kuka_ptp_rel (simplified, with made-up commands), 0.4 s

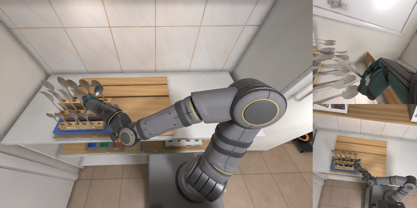R joints 40 28 111 140 20 -61 -80, 320 382 239, 86 39 -34, -5 71 70, 0, tips 15 30 90, 16 44 92, 6 38 55. Torso joints 452. Base. Head -2 53. Camera 13 157 596, 60 -2 -80, -3 -100 0

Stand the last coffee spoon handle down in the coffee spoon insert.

PTP_REL {A1 1.24, A2 1.21, A3 -6.18, A4 0.54, A5 -22.19, A6 4.73, A7 1.13}
